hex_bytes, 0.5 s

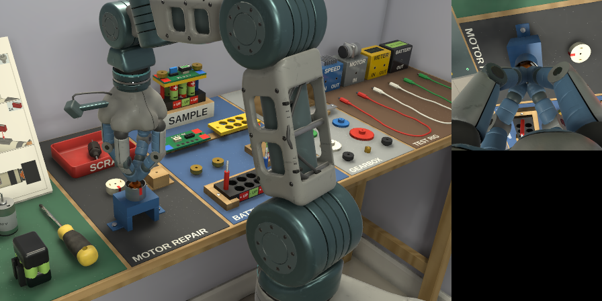R -131 535 858, 0 100 0, 28 0 96, 0, tips 0 -7 158, 8 0 157, 0 9 158, -8 0 158. Base. Camera 639, 2 49 87, 100 -5 0

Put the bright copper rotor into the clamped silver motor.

7FA80280C800800800FFF7F37248718E87E687F7E69418C17017E688E800800800
